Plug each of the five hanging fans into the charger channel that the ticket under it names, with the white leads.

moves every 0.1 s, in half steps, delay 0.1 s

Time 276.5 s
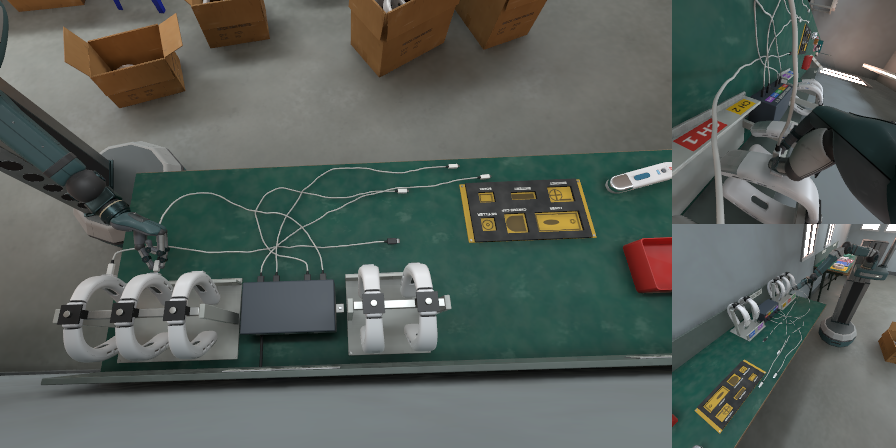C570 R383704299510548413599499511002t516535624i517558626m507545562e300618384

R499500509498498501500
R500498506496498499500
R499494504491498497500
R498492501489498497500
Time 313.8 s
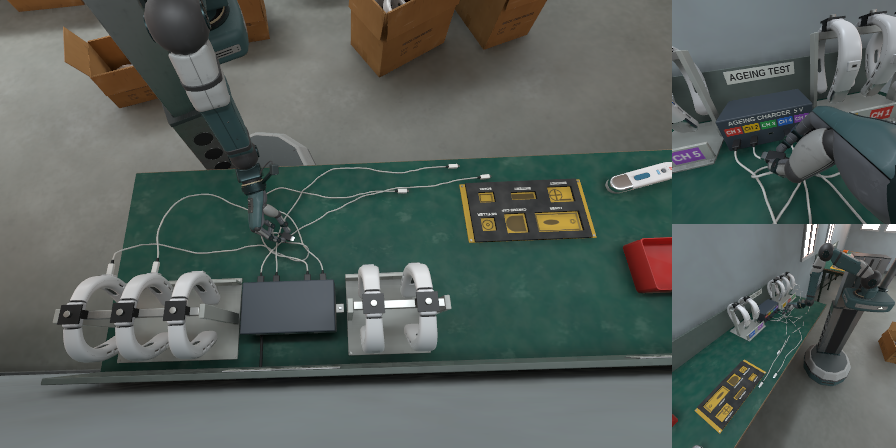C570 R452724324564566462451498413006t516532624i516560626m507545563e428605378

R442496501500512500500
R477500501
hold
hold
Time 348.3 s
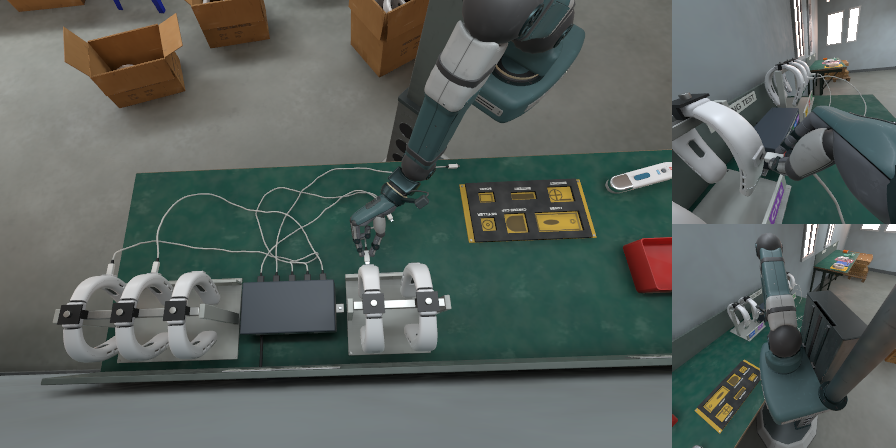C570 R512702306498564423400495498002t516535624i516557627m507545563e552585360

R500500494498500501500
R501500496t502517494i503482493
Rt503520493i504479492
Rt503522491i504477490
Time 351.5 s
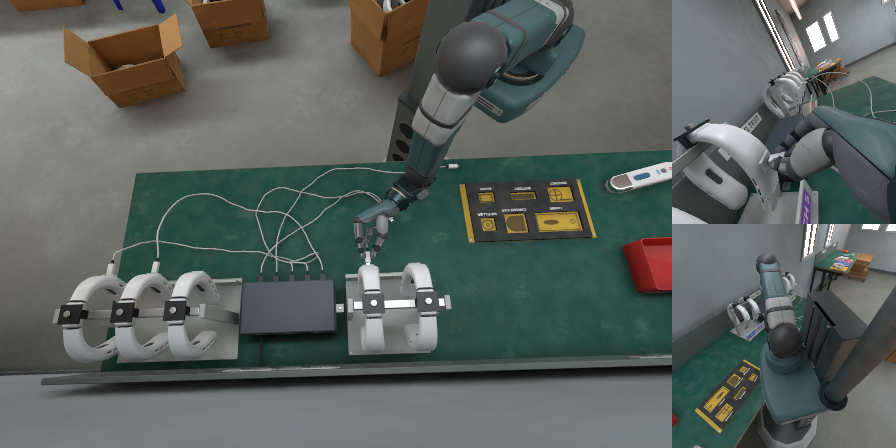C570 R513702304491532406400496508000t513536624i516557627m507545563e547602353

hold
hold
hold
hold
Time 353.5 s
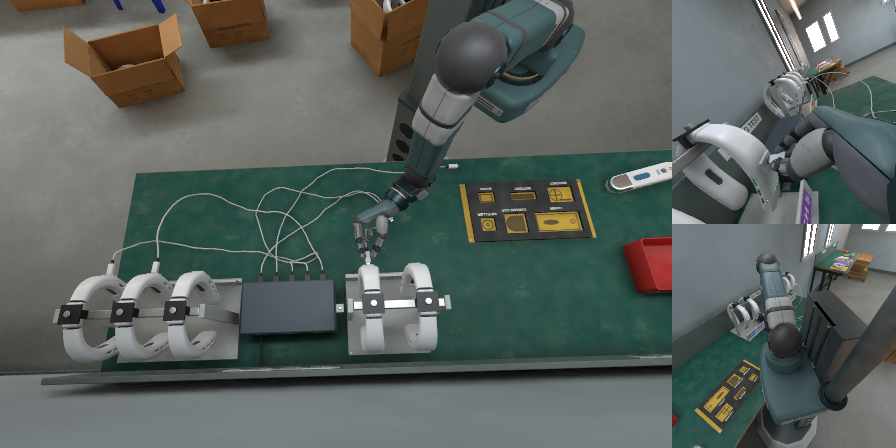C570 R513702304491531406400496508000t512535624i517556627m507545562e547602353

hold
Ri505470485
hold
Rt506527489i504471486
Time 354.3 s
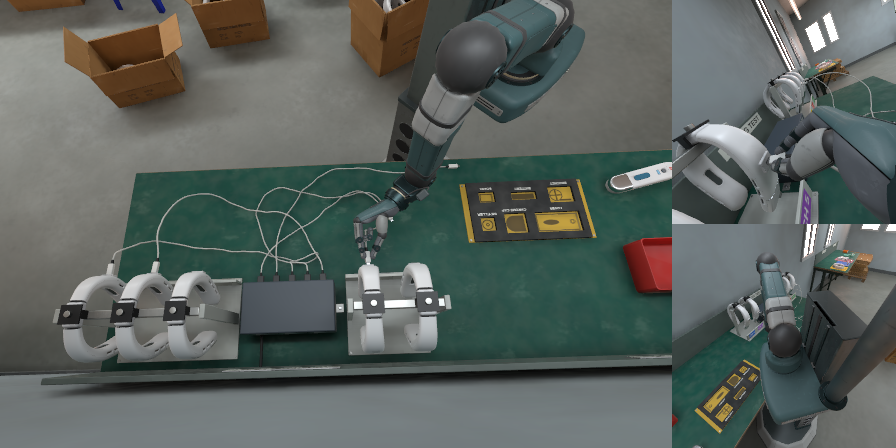C570 R512702304490531406400495509001t511535625i516556627m507545562e546602353

Rt504511497i501489496
Rt504511497
hold
hold
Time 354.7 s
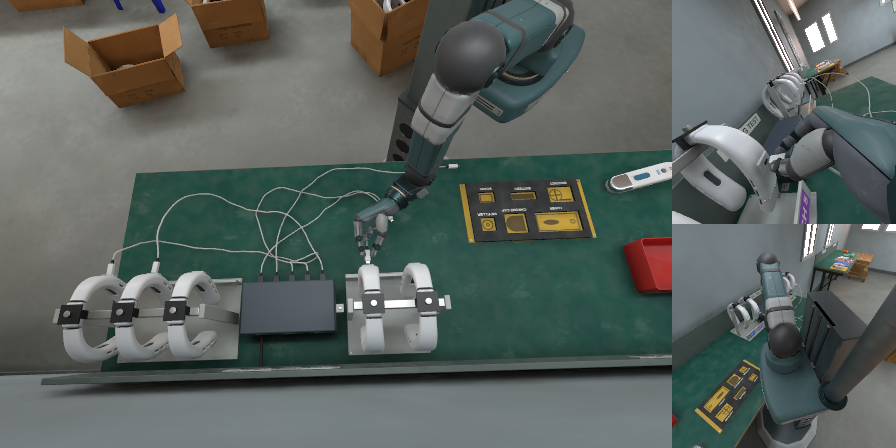C570 R512702305490531406401496509002t513534625i516556626m507545562e546602353

hold
R500500500501502489500
R500500500502504479500t501511497m500500501
R500498500502504474500
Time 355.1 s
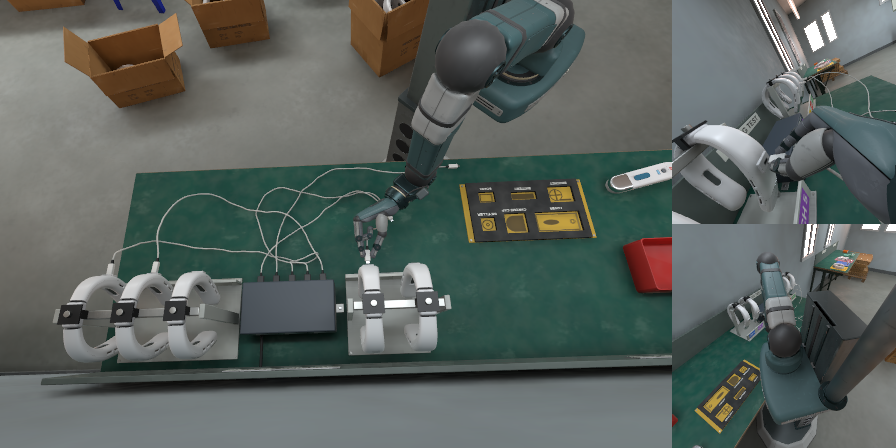C570 R512702305490532406400498510002t513534625i516556626m507545562e546601353

R501498502501506477500
R500498500502504485500
hold
R500500500
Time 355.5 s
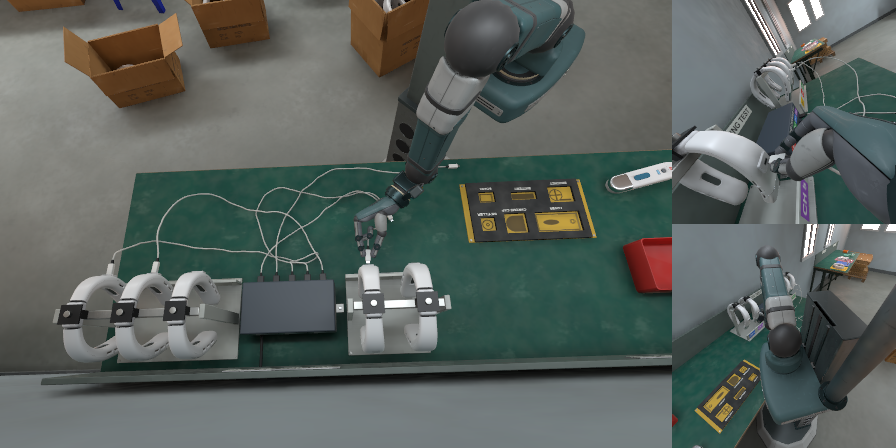C570 R512702305493534406402514513002t512534625i516556626m507545563e549595355

hold
hold
R499500498500500500500
R501500496t501511497
R500500494
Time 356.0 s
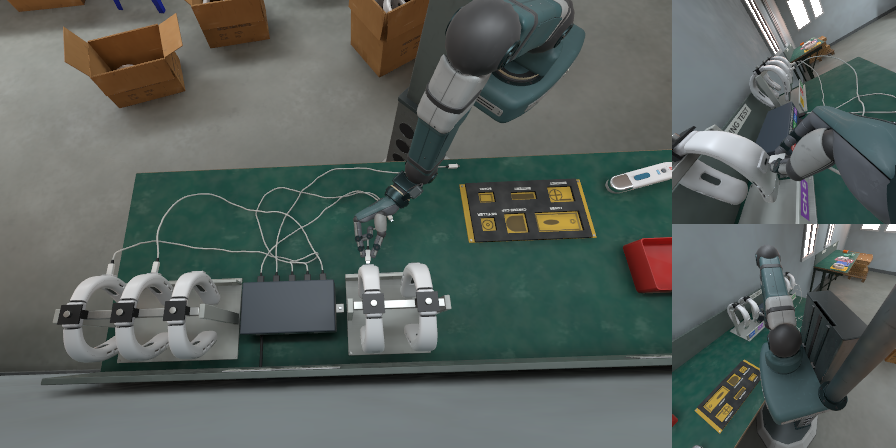C570 R512702305493534406402514513002t512534625i516556626m507545563e549595355

R500498494
R500498494500500500500
R500500494t501512496i502488496
Rt502514496i503486495
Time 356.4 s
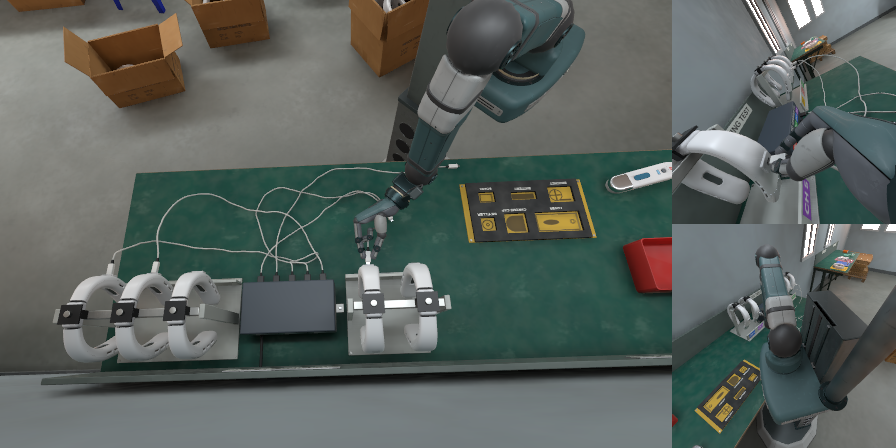C570 R512702304493534406402515512002t511534625i516556626m507545563e549595355

Rt503515495i503484494
Rt504517495i503483494
Rt504518494i502482493
Rt504520493i502480492
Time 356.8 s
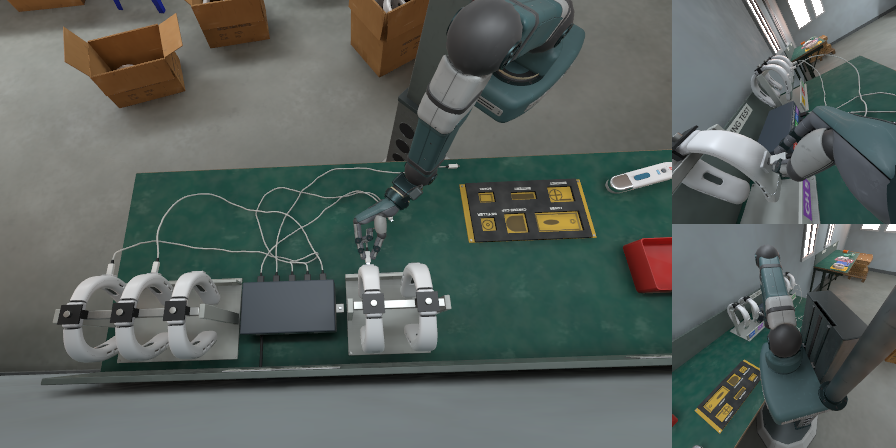C570 R512702304493534406402515512000t510535624i518556627m507545563e549595355

Rt507519494
R499502498500500500500
hold
hold
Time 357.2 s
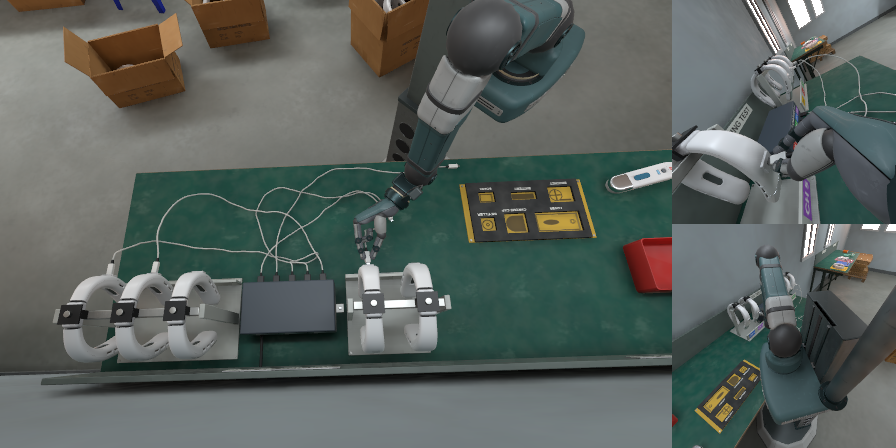C570 R512702304493534406402515512000t510536624i519556627m507545563e549595355

hold
R500500500
R501500504
R500500506
R500500508500502500500t506514496i500485494m500500499
Rt506509498i499489496
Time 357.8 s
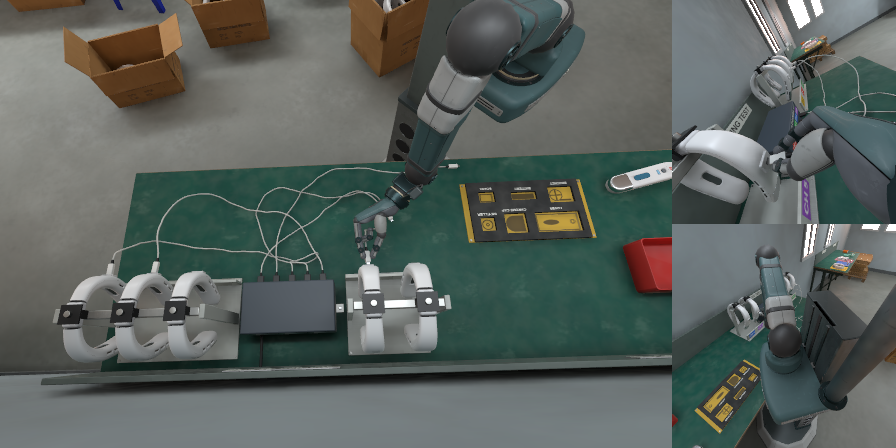C570 R512702305493534406402515513000t510535624i519556627m507545563e549595355

hold
hold
Rm500500501
Rt502510497i501490497
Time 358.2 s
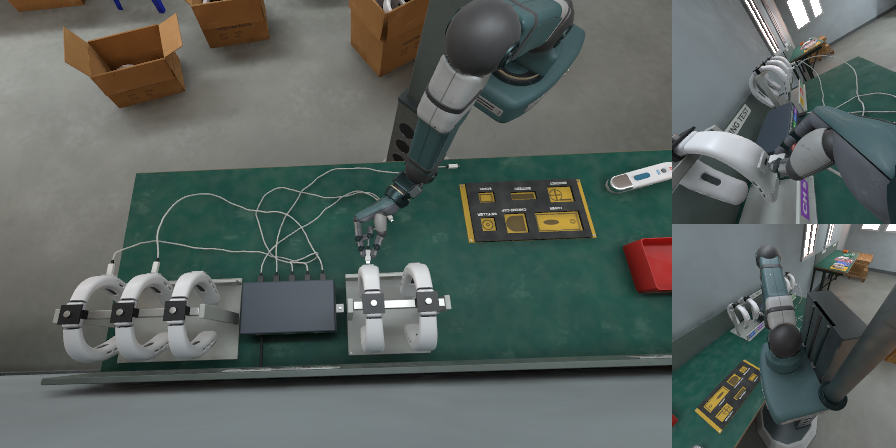C570 R512702305493534406402515513002t513533625i516556626m507545562e549595355

Rt502509497i501491497m500500502
Rt502508498i501491497m500499502
Ri502492497m500499503
Ri501492498
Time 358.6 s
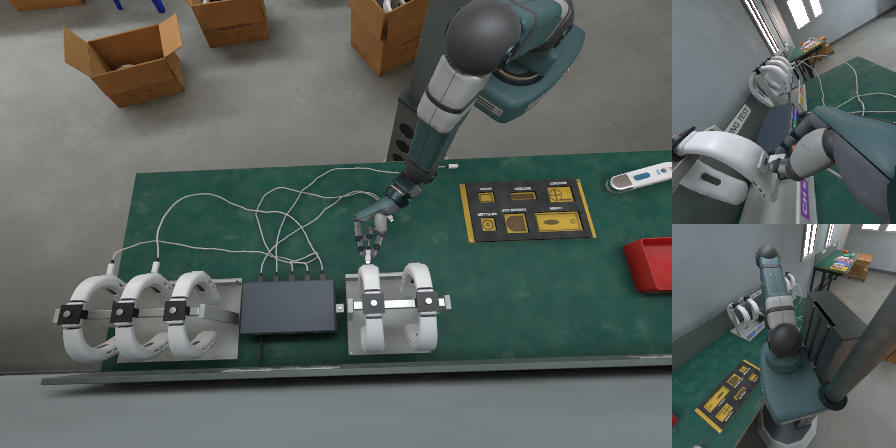C570 R512702305493534406402515513003t514533625i516556626m507545564e549595355

Ri501493498m500500502
Rt501508498i501492498m500500502
hold
hold
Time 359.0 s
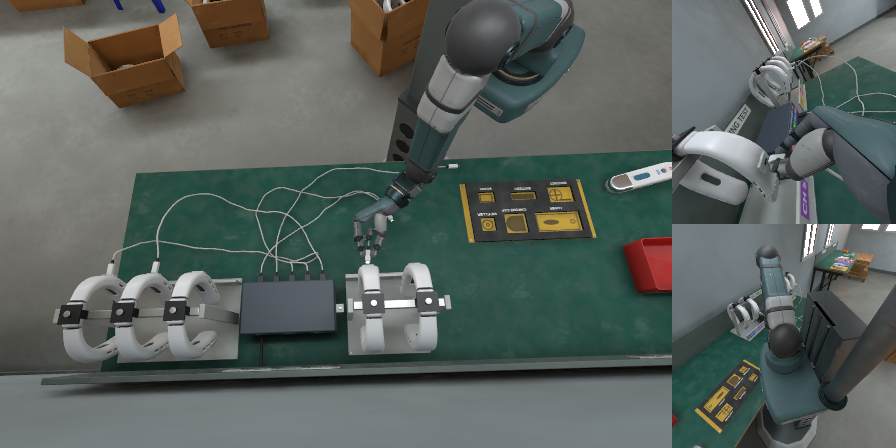C570 R512702305493534406402515513002t514533625i516557627m507544567e549595355

hold
hold
R500500500502496512500
R500500500505494522500
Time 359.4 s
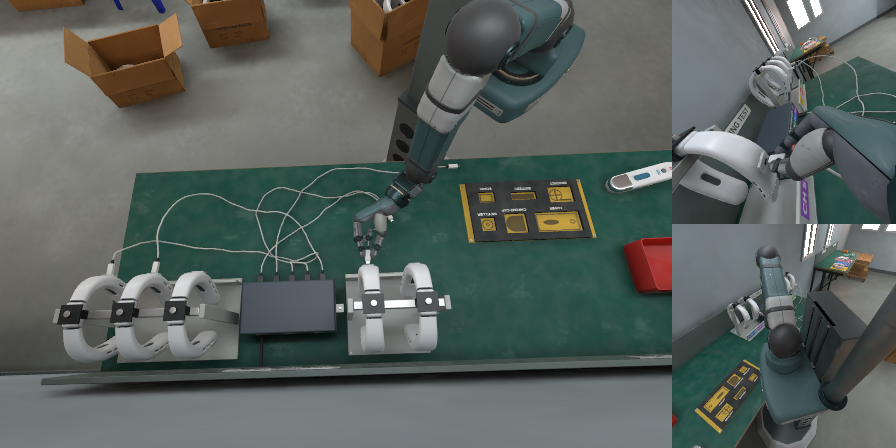C570 R512702305493534406402515513002t514533625i516557627m507544568e549595355

R500500500506494525500
R500498500503494524500
R503500501502496514500
hold
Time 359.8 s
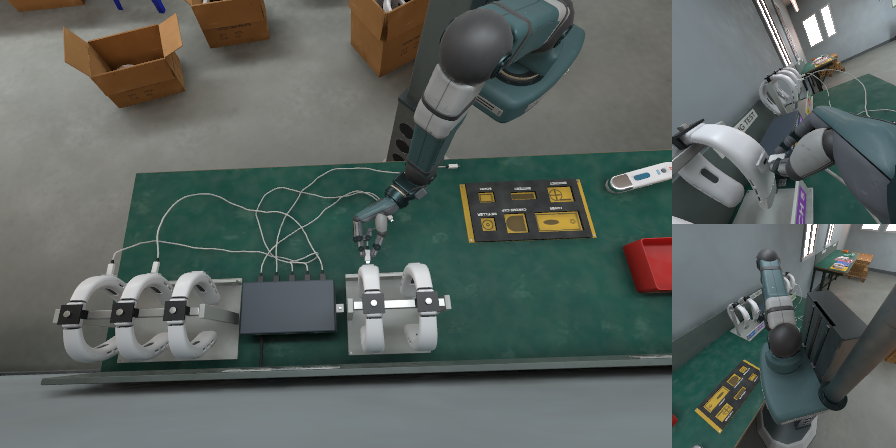C570 R512702305491536407400498509002t514533625i516557627m507544568e547599354

R500500500
R500500500500500500500
hold
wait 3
R499500498500502492500t501509498i502490497
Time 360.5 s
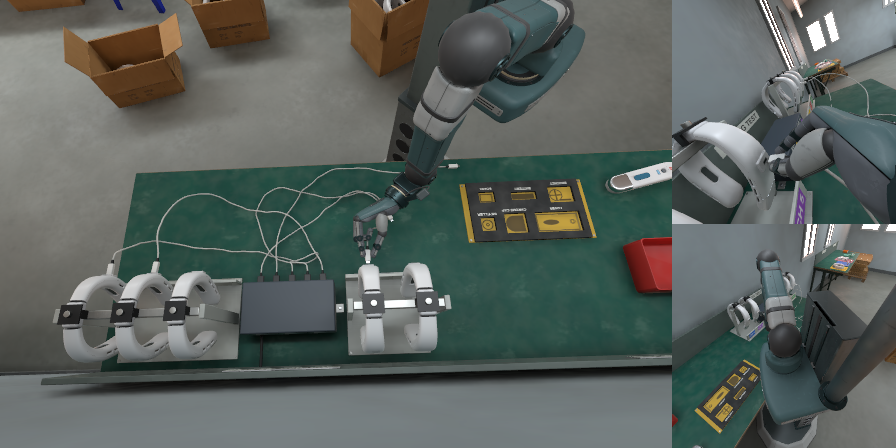C570 R512702305491536407400496508002t514533625i516557627m507544568e547599354

R499498496502502485500t501513497i502486495m500500499
R499498496500502487500t501516495i502483493m500500498
Rt502516495m500500497
Ri503484494m500500497
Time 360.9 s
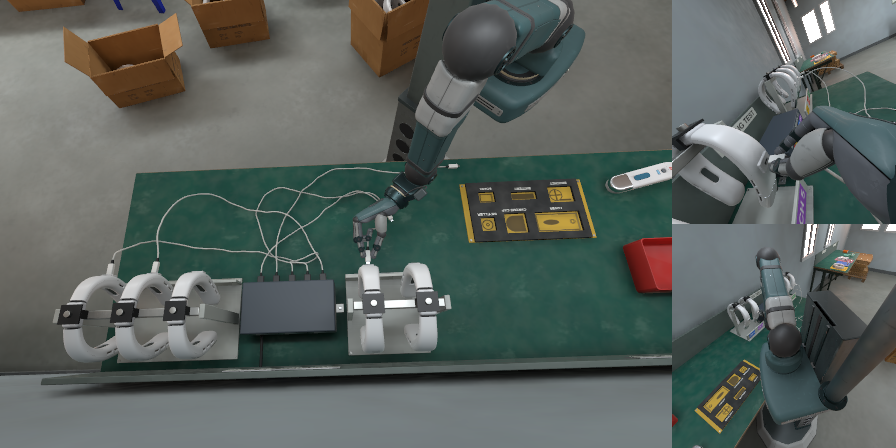C570 R512702305492537407401503510002t512533625i516555626m507544566e548597355

hold
R499498498
Rm500501499
R501500497
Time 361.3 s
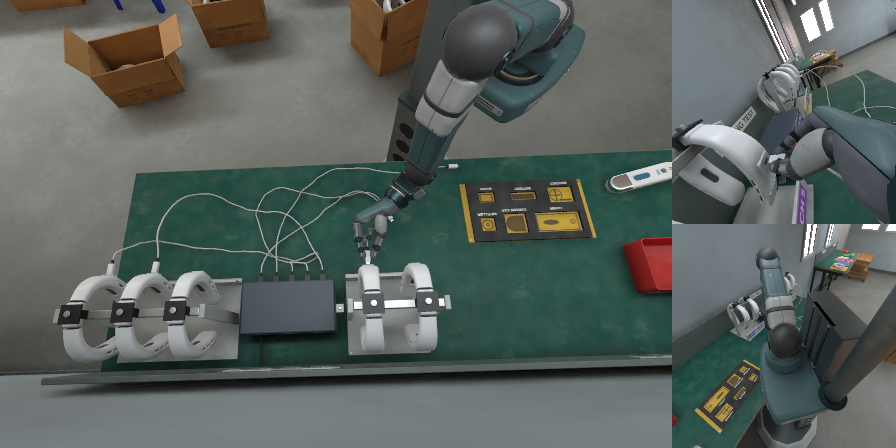C570 R512702305492537407401503510001t512534625i517556626m507544564e548596355

R501500497
R501500496
hold
R499502496t505518494i503481493
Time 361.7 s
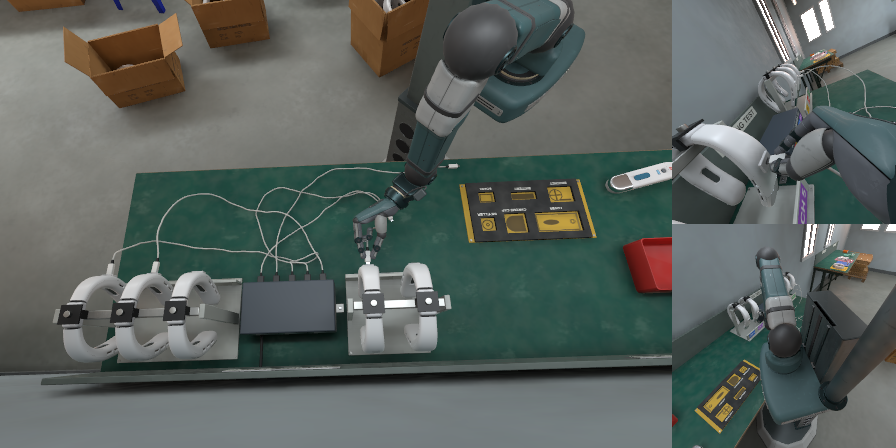C570 R512702304493537407400503509002t512534625i517556626m507545563e548596355

Rt505521493i503478491
Rt506523491i502476489
R501500497t506526490i500474488m500500499
R501500497t507528489i503472486
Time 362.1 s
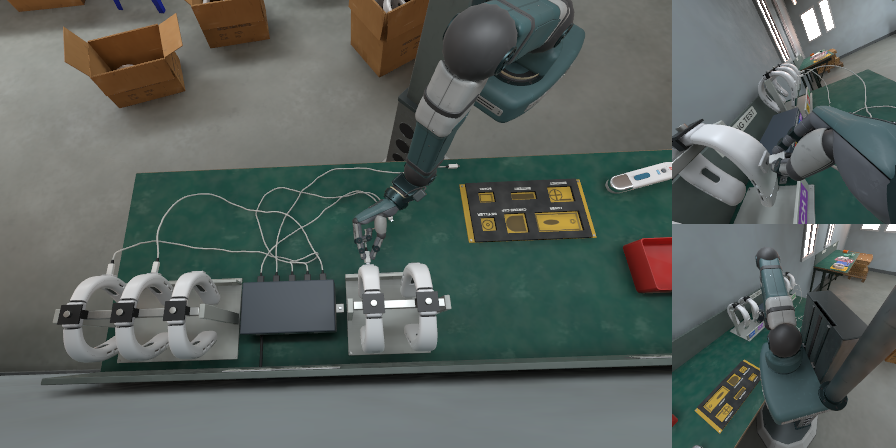C570 R512702304493537407400503509000t511535624i519555627m507545563e548597354

Rt507530488i504470485
hold
Rt508529488i506471486
R500502500502500499500t508523492i504477490
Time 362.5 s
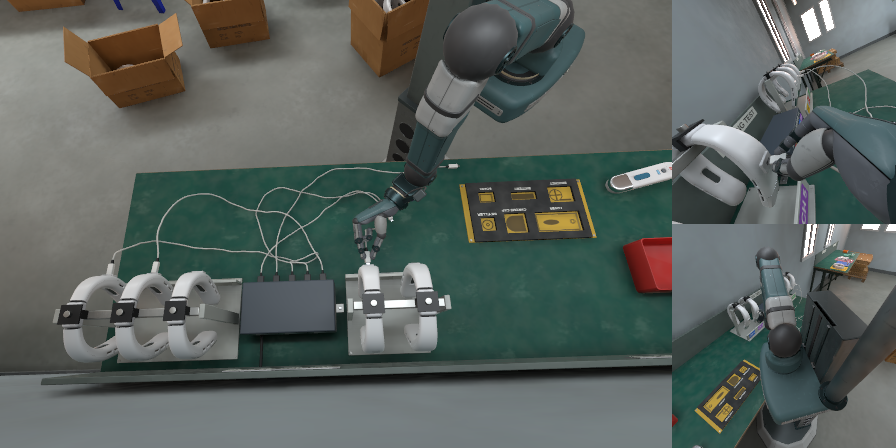C570 R512702304493536407400503509000t510535624i517555626m507545562e548597354

R501502504t507518494i503481492
R502500506501502497500t507516495i503484494
R500500506501502496500t505510498i502489497
R499500504t504507499i501493498m500500502
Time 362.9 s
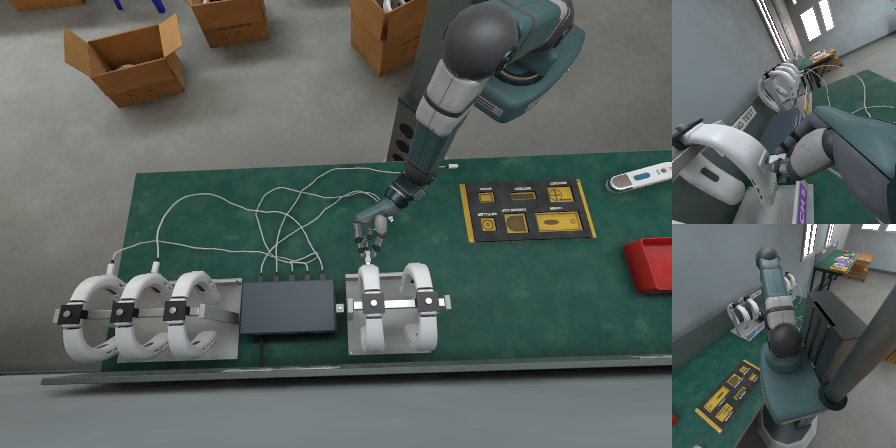C570 R512702305493537408401505510002t512534625i517556626m507545562e548596355

Rt503507498m500499503
Rt502508498m500499504
R500498500
hold
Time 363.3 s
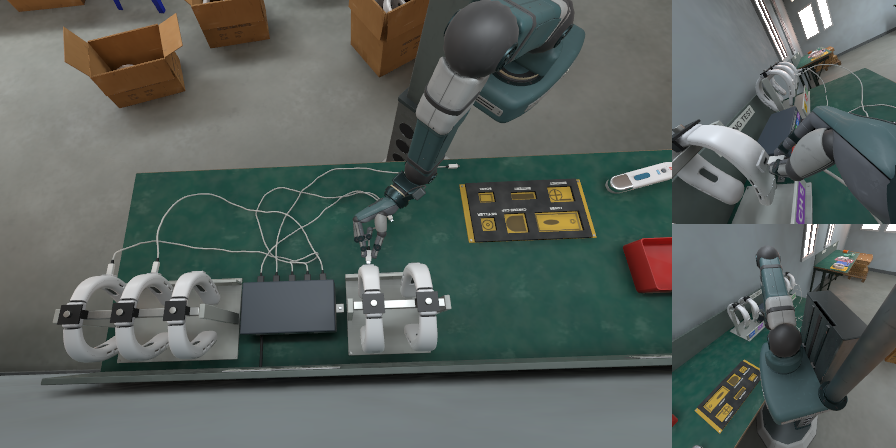C570 R512702305493538408401505510003t513531626i517553626m507544566e548596355

hold
hold
Rt501511497m500500501
hold
hold
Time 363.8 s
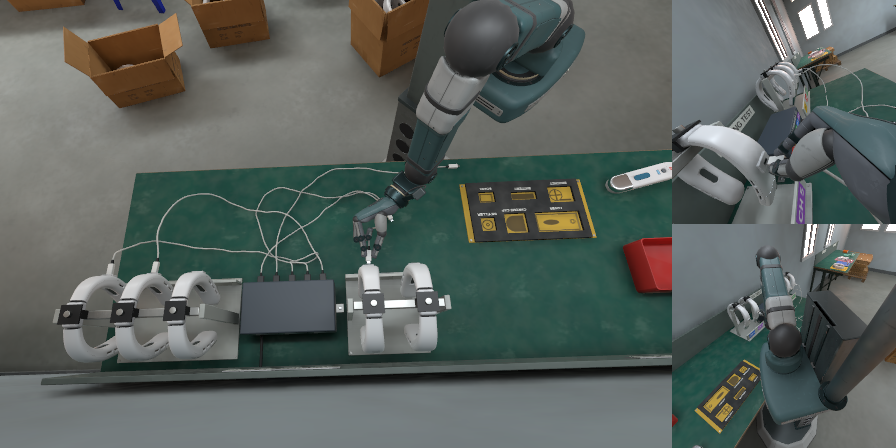C570 R512702305493538408401505510003t512531625i517553626m507544567e548595355

hold
R498504520500504500500
R494508540500508500500t502513497
R490514549502510499500
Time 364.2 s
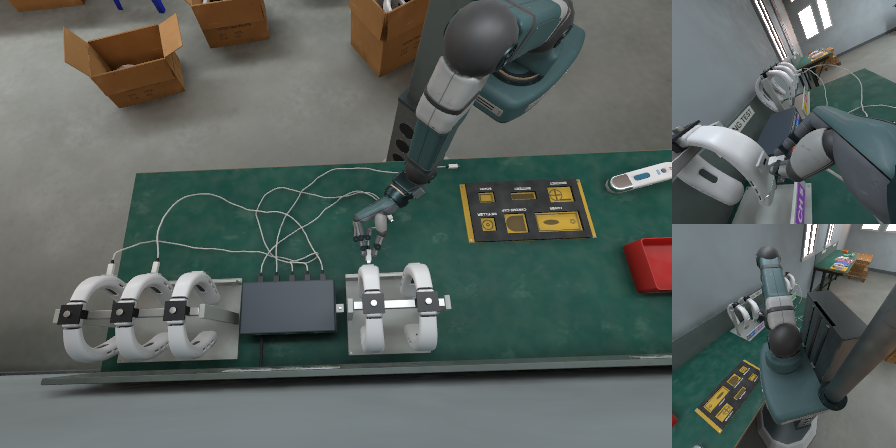C570 R512702307492538408401505511003t512531625i517553626m507544567e548596356

R486522548504508499500t502514497i501494498m500500499
R483542533510506499500
R478560515516502499500m500500498
R475570501522498497500
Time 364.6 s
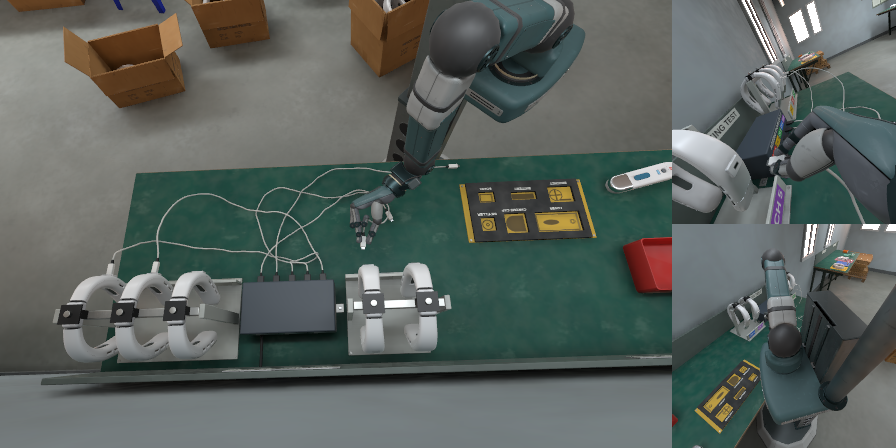C570 R509708316487541410402506517003t511531625i517553626m507544567e543599358

R476572497524496497500t503514496
R478568496520496496500t504515495i501493497m500500499
R482562497516498497500t504517495i501491497m500501498
R489556499510498499500i501490496
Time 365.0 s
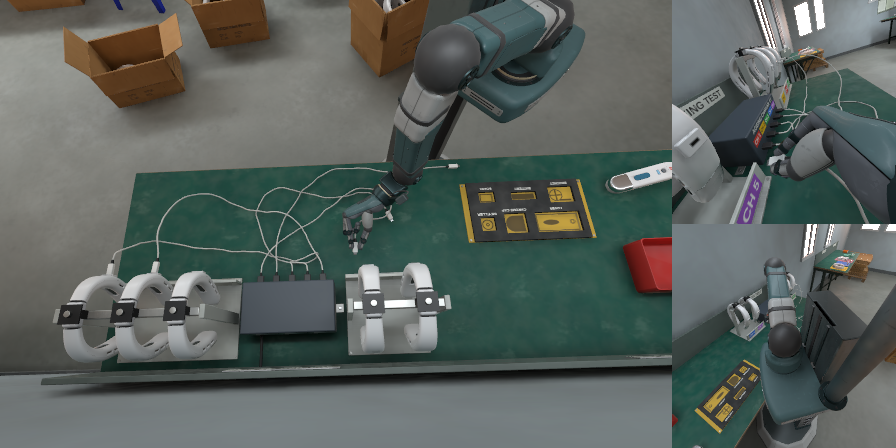C570 R504725315490555417401505515002t511532625i517553626m507544565e538610357

R494552500506498500500t504518495i501488495
R496546501t504517495i501490496m500500499
R498542501502500499500t504513497i501494498
R501538502t504512497i501495498
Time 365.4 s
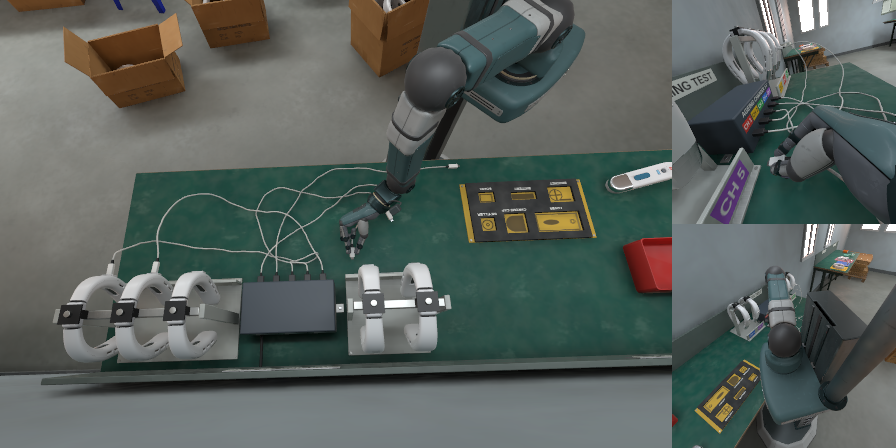C570 R503736315491559419401505514003t510531625i516553626m507545563e536619355

R501536502m500500501
R500530500
R500522500
R500516500t504514497m500499501
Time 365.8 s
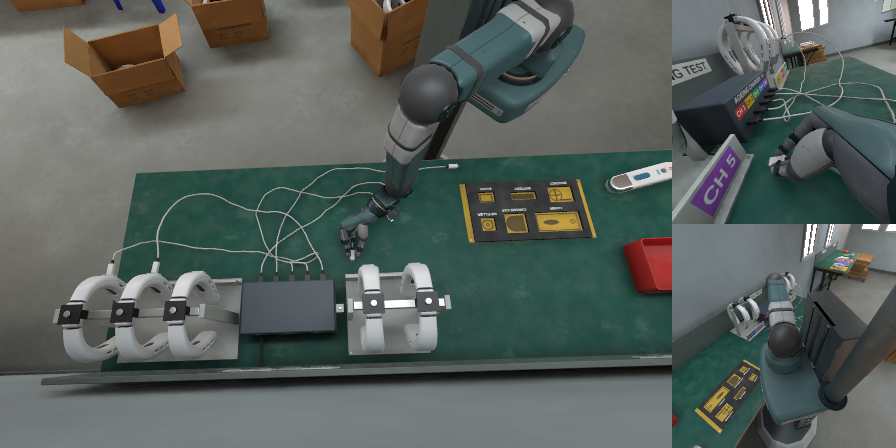C570 R503743315491559420401505514003t511531625i517553626m507545564e536625355

R499512503
Rt503514497i501494498
Rt500516495i501493497m500500499
R499504498t499517495i501491497
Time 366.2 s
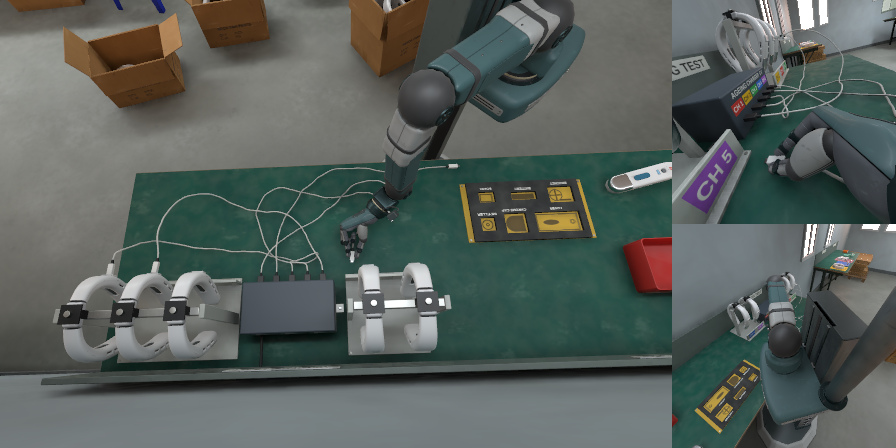C570 R503744316491559419401505515003t513531626i517553626m507544565e536627355

Rt500519494i502490496m500501499
Rt500514496i501492497
Rt500505499i500497499
Rt500498500i499501500m500499501
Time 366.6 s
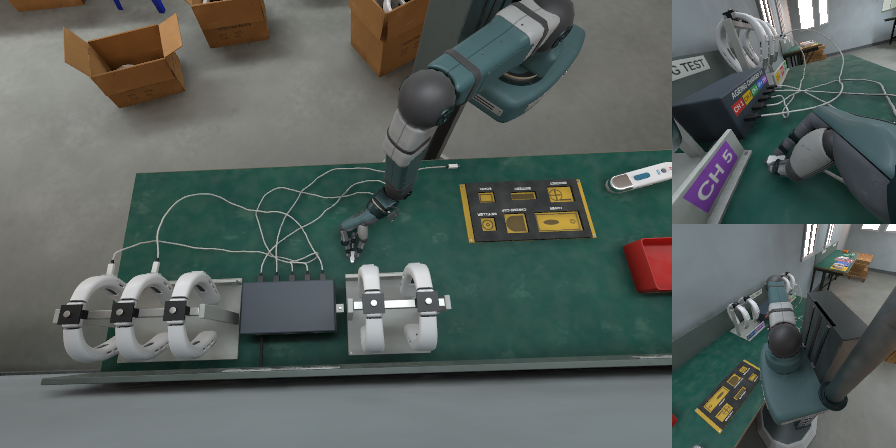C570 R503744315491559419401505515003t513531625i517553626m507545564e536627355

Rt500497500i500503501
Rt500495500i500506501
Rt500489499i498522500m500499504
Rt500489498i498523498m500500506
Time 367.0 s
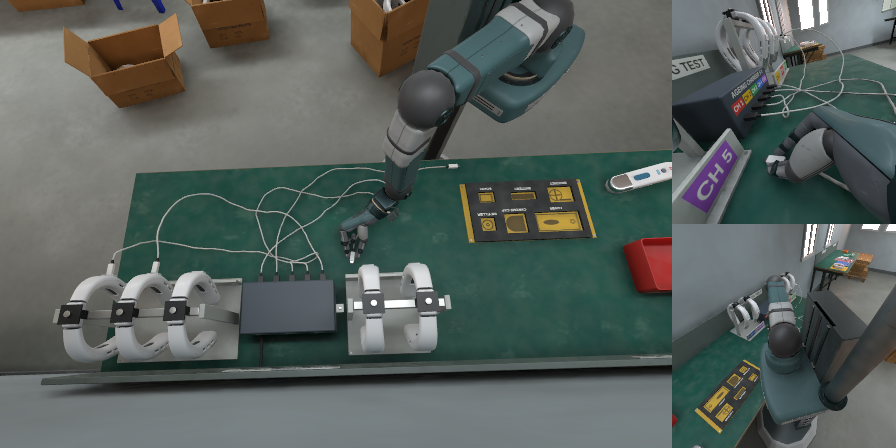C570 R503745315491559420401505514008t515527625i516556627m507544565e536627355

Rt500493499i498516497m499500506
Rt501503500i499509497m499500505
Rt500507500m500500504
Ri499502500m500500502
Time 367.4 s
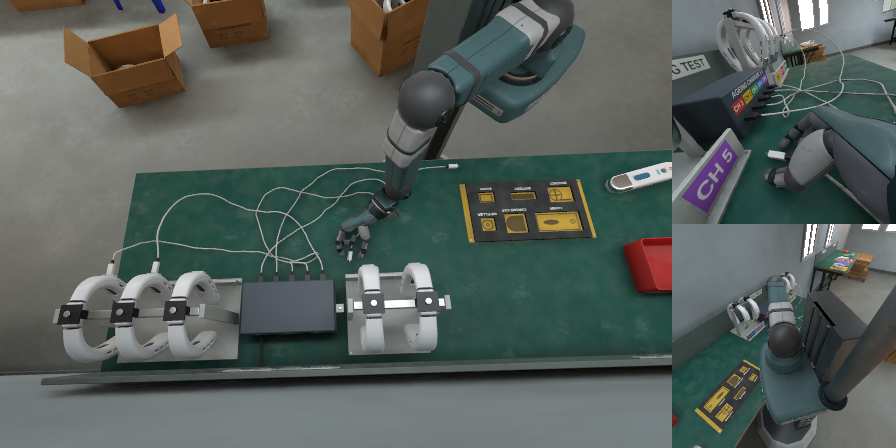C570 R503745315491559420401505514022t515521624i515572623m506543572e536627355

Ri499500501m500500502
Rt500501500i499499501
Ri499498501
Ri499498501
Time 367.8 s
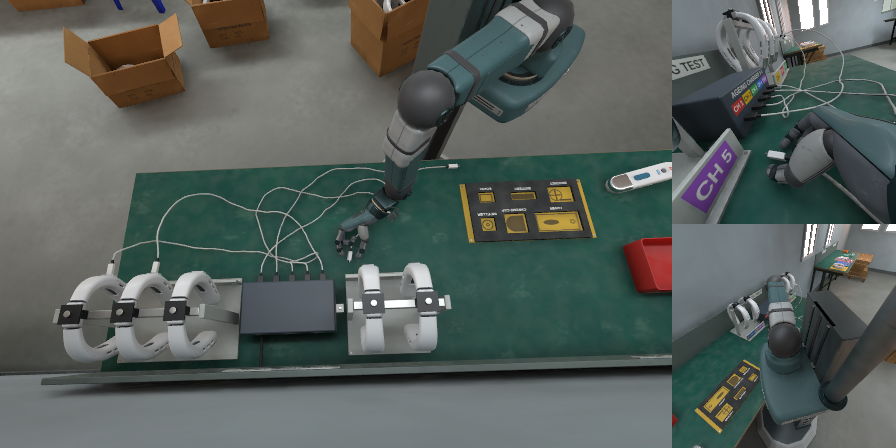C570 R503745315491559420401505514017t515525624i515571624m506543574e536627355

Ri499497501
hold
Ri499497501
Ri500497500
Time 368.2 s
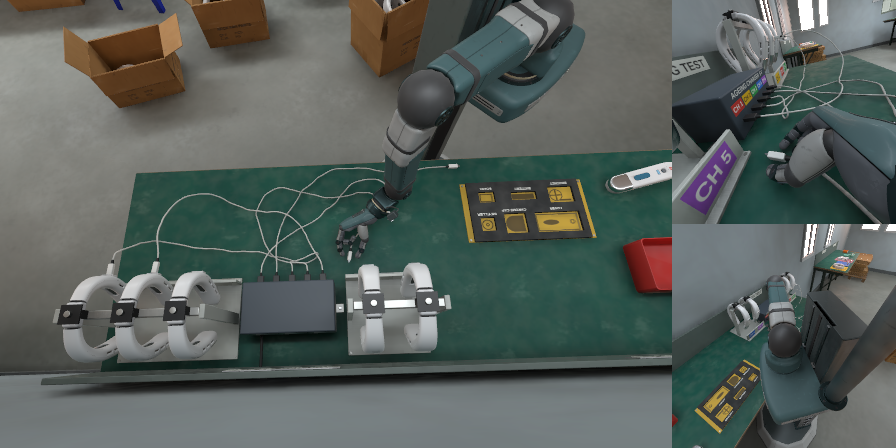C570 R503744316491559420401505515016t515525624i515570625m506543574e535627355

Ri500497500
Ri500497500
hold
R502502499i500497500
R505498503504498501500
R507494508509496501500
R505488511509496503500i499499499
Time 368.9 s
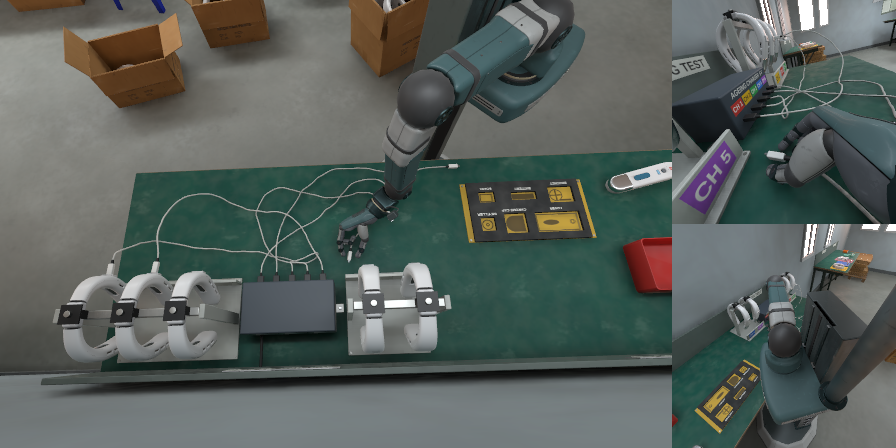C570 R503744316491560421401504514015t515525624i515567626m506543574e535625355

R506486513509496503500i500501499
R505486511509496503500i500502500
R505488511509496503500
hold
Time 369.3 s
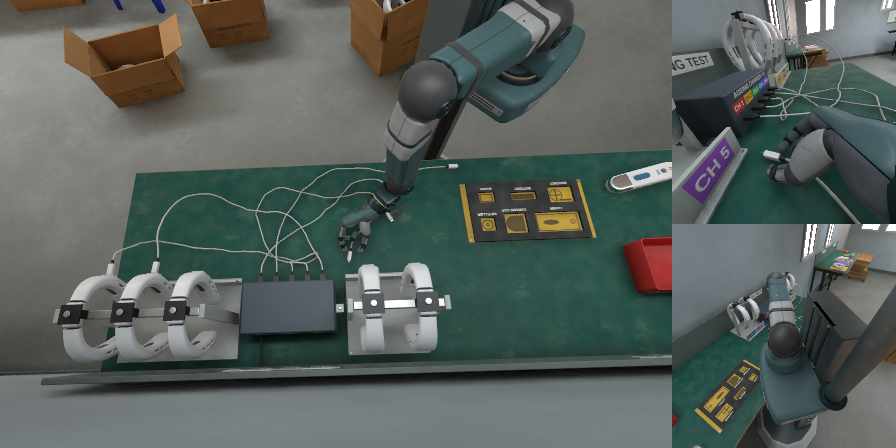C570 R504742319492565424401501511015t515525624i515567625m506543574e535622356

R501498502
hold
hold
R496504487502498499500
R492508475502496499500
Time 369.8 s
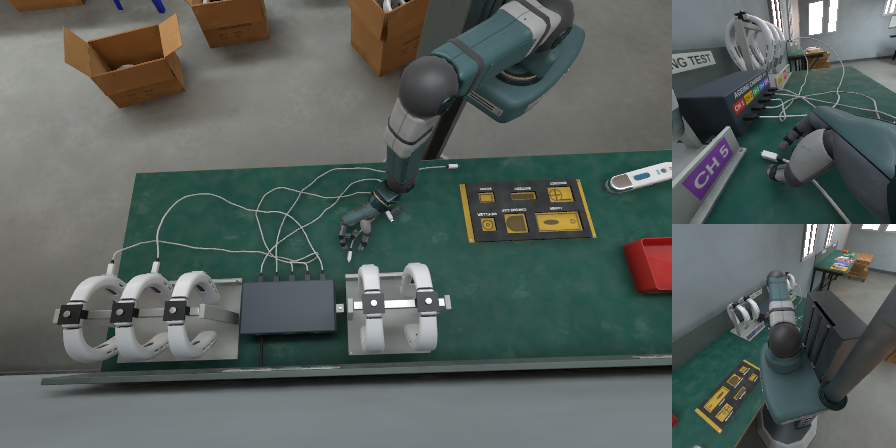C570 R504741319493567426400500510015t515525624i515568626m506543574e536621356

R495512476
R498514486
R502510493
R506504498500498500500
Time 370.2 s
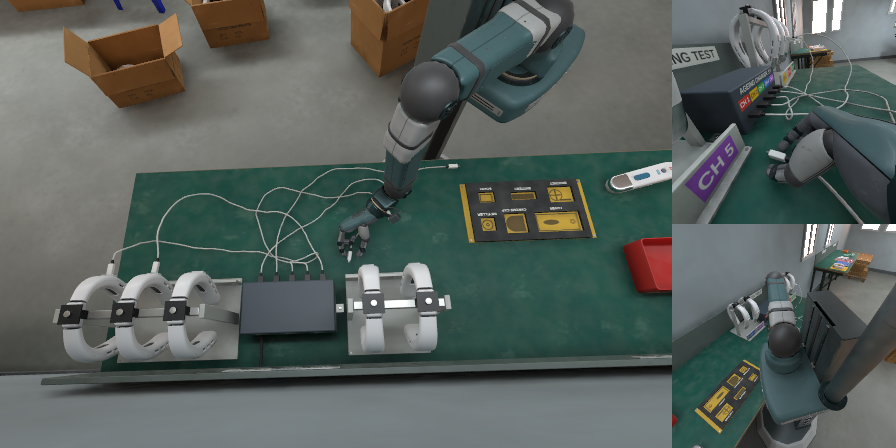C570 R503744315494567426400500508015t515525624i515568626m506543574e536623355

R508496500
R510494499
R510494499
R510494499500498500500
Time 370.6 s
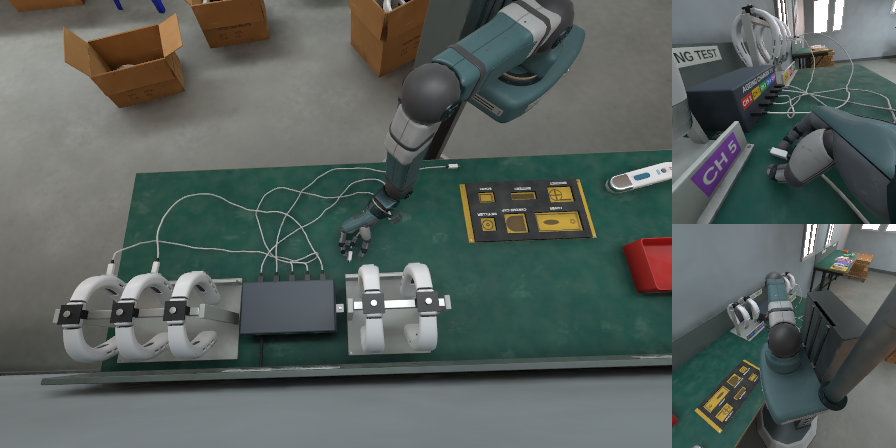C570 R505743315495567426400500507015t515525624i515568626m506543574e537622354

R512496498
R512496498500498500500
R510496499
R506494500
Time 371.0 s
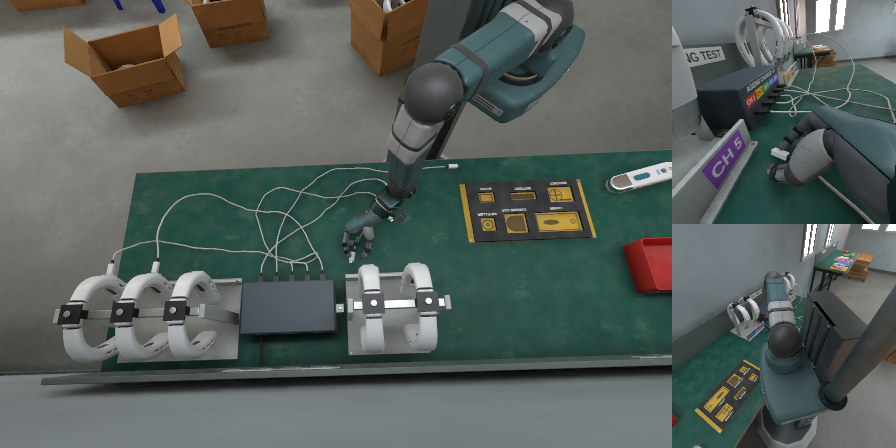C570 R508742315496567426400500506015t515525624i515568626m506543574e538621353

R500488506
R492486513500504500500
R487490519500506500500
R487496519
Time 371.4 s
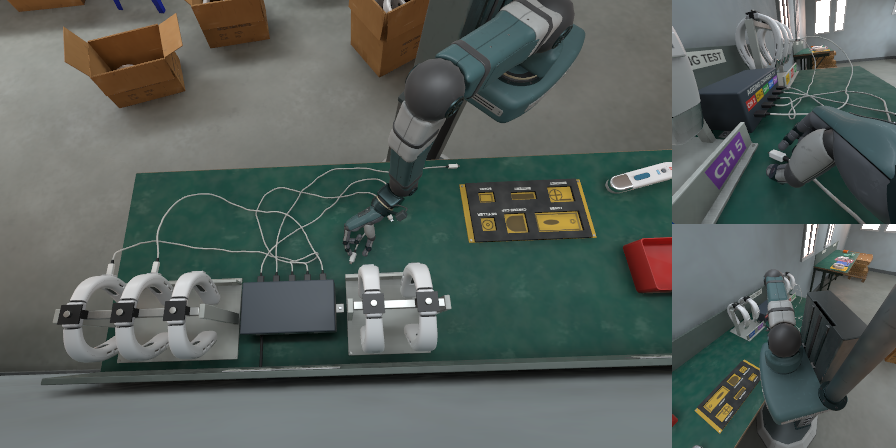C570 R507740317495567426400500507015t515525624i515568626m506543574e537619355

R491500511
R497500503500502500500
hold
hold
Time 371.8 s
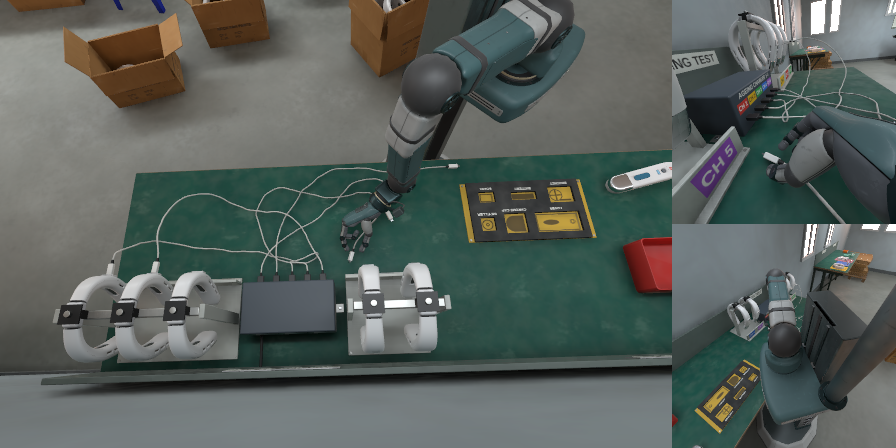C570 R505740319494567426400500509015t515525624i515568626m506543574e536619356

hold
hold
hold
R488500495t500505500i500494500
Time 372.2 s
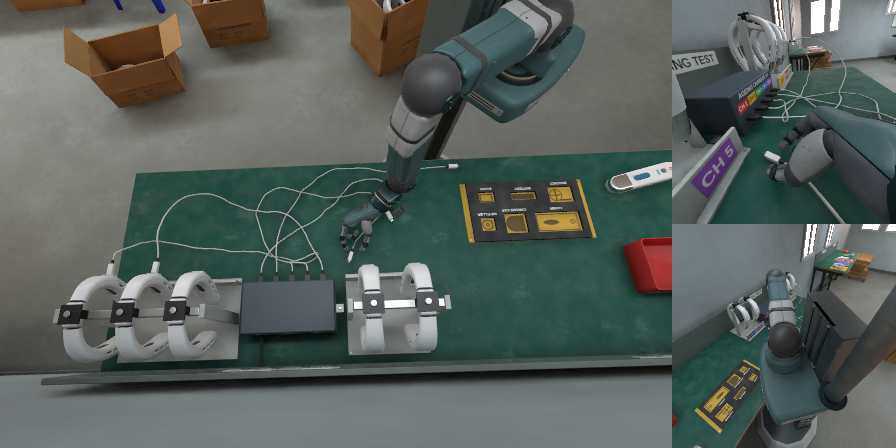C570 R505740319494567426400500509015t515525624i515568626m506543574e536619356

R476502491
R470502491500502500500t500505500
R472502492500502500500i500496499
R484502495t501506499i501493498m500500498
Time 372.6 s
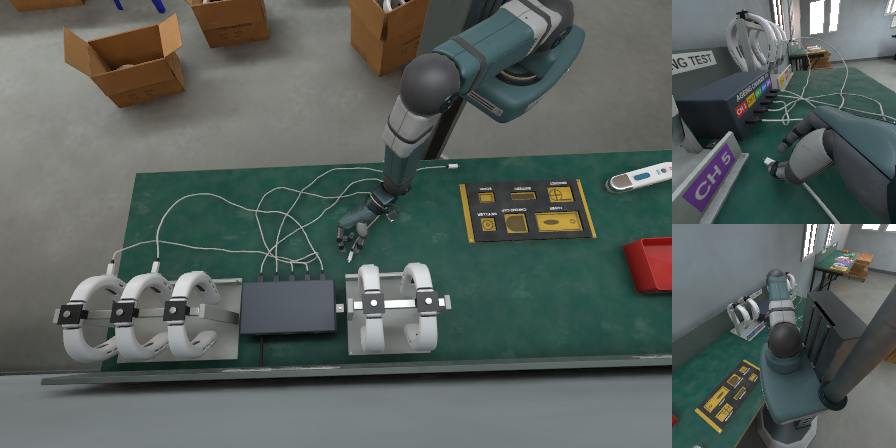C570 R500740317493567426401500510008t515530624i515562626m506543574e535619357

Rt500501500i500501500m500501500
hold
Rm500500501
Ri500501500
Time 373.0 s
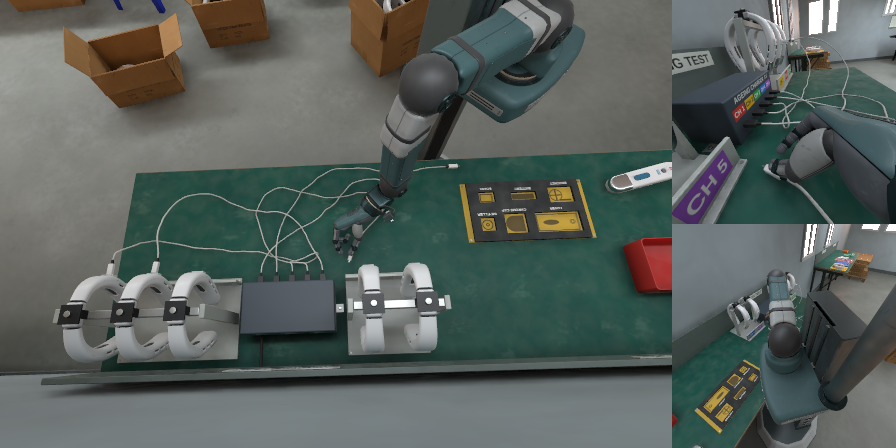C570 R499741316492567426401500510005t515533624i516561625m506544574e535620357

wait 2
R502504499
R502506499
R502506499
R502504499
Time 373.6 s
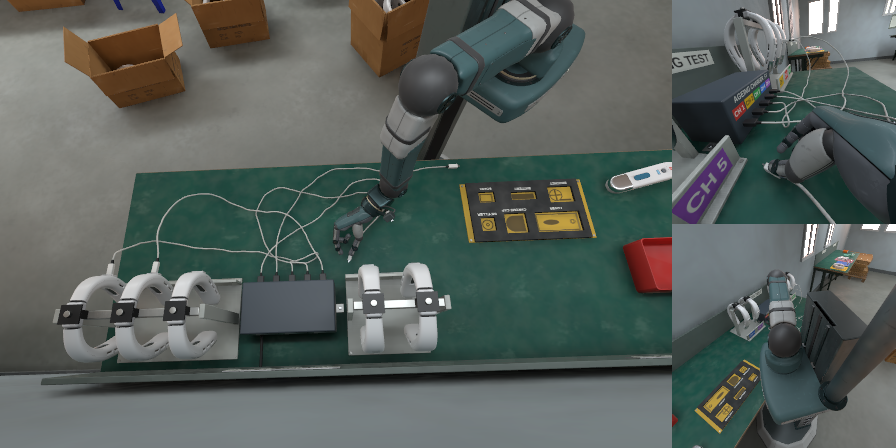C570 R499741316492567426401500510006t516532624i516562625m506544574e535620357

R506502498
R510502497500498500500
R510502497t498499500
R510502497500498500500
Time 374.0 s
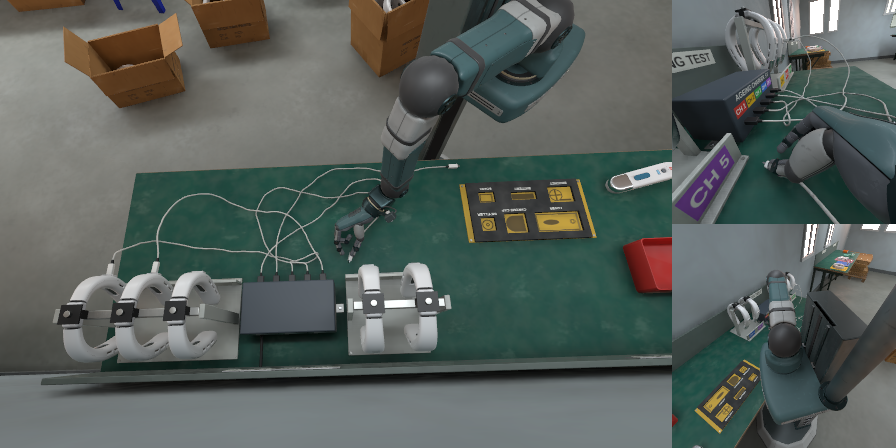C570 R501742316493567426400500510006t516532624i516562625m506544574e536621356

R511502496500498500500
R511504496
R510504497500498500500
R508504498t501500500
